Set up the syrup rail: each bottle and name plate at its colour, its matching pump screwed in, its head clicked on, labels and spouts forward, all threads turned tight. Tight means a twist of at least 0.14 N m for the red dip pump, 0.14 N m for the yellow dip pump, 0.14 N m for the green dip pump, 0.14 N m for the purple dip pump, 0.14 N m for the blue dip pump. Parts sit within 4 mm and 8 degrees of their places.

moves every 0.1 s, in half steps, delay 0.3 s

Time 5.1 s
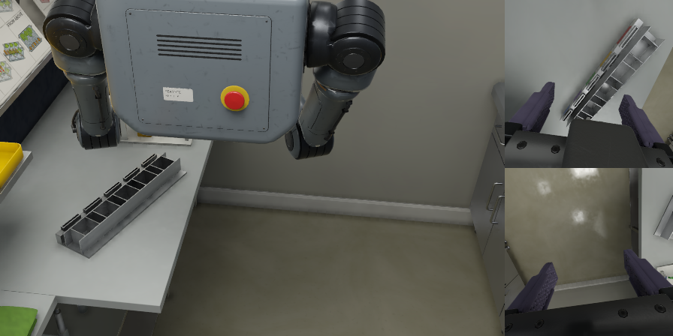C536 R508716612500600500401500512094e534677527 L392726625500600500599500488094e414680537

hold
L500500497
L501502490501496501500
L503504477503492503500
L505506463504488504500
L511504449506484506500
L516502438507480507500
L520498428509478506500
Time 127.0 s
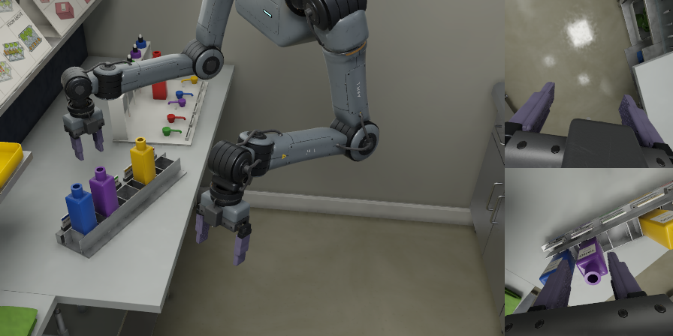C536 R391734590500600499575501567052e467684634 L485719478489599487422500563094e561685538

R514498608500546500500e533504543
R515498606502544499500
R514498608502544499500
R514498608502546499500
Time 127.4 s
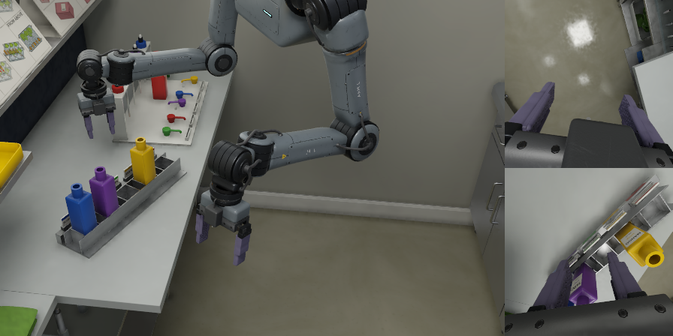C536 R394734614500600499593501537052e477686644 L485719478489599487422500563094e561685538

R513498606500548500500
R513498606500548500500
R516498608502546499500
R514498608502546499500
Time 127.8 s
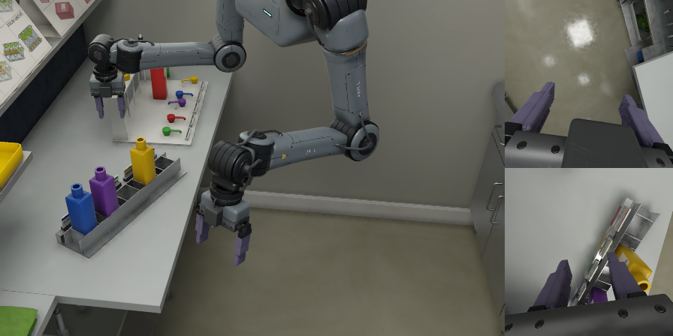C536 R397733638500600500600500503052e484687652 L485719478489599487422500563094e561685538

R514498608500548500500
R514500608500548500500
R514500608502548499500
R514500608502546499500
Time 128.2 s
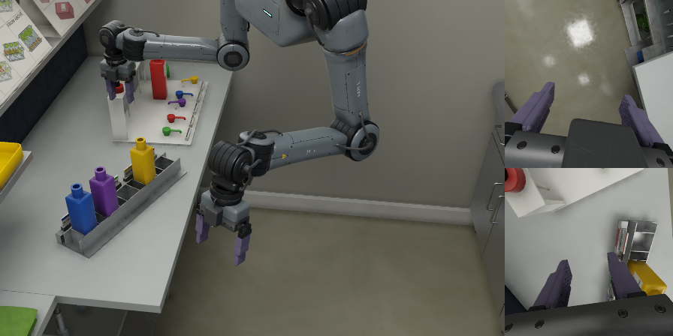C536 R400733662500600500594500467052e488687654 L485719478489599487422500563094e561685538

R514498608500546500500
R515498606500546500500e475496528
R513498606502546499500e470494533
R514498608502546499500
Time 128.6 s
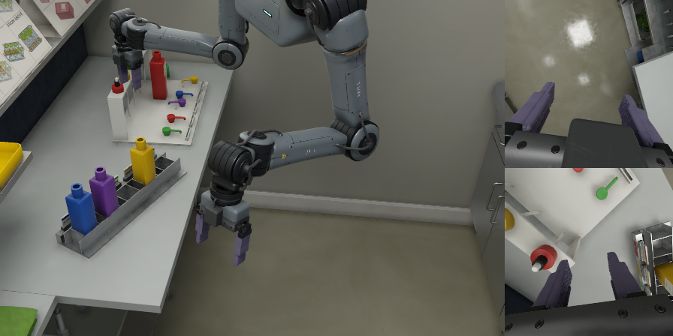C536 R404733686500600500576500435052e486686655 L485719478489599487422500563094e561685538

R514498608500546500500
R514498608500544500500
R514496608502544499500
R516498608502544499500
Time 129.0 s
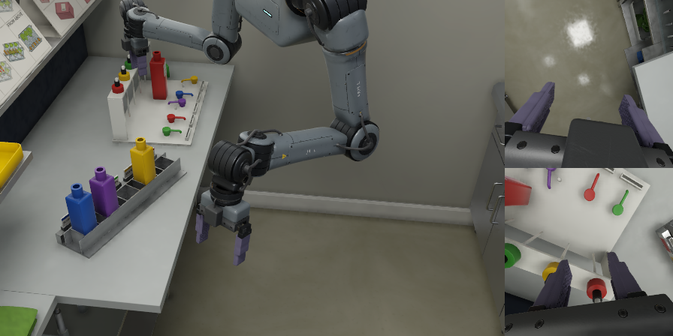C536 R407732710499600500549500413052e480685661 L485719478489599487422500563094e561685538

R514498608502544499500
R514500608500548500500
R513502606500554500500
R512508594502558499500
